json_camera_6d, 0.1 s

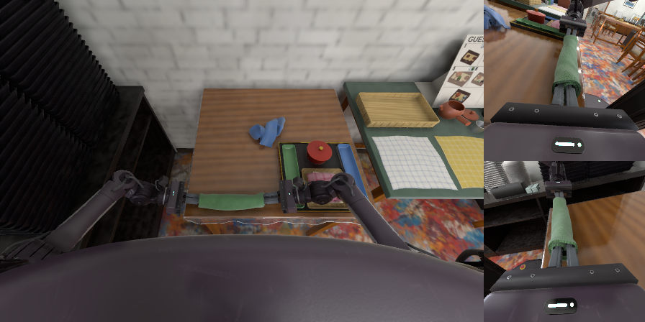R 75 143 720, -94 17 30, 3 -82 57, 8. L -149 147 725, 94 17 29, 6 77 -63, 3. Base. Head 0 60. Camera 1433, 0 -50 -87
{"right": {"position": [0.075, 0.143, 0.720], "rotation": [-0.347, -0.544, -0.764, 0.034, -0.822, 0.569], "gripper": 0.008}, "left": {"position": [-0.149, 0.147, 0.725], "rotation": [0.334, -0.611, -0.718, 0.058, 0.774, -0.631], "gripper": 0.003}, "base": [0.000, 0.000, 0.000], "head": [0.000, 1.046]}

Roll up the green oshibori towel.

{"right": {"position": [0.089, 0.141, 0.715], "rotation": [-0.364, -0.502, -0.784, 0.017, -0.846, 0.533], "gripper": 0.009}, "left": {"position": [-0.149, 0.147, 0.725], "rotation": [0.334, -0.611, -0.717, 0.058, 0.773, -0.632], "gripper": 0.004}, "base": [0.000, 0.000, 0.000], "head": [0.000, 1.046]}
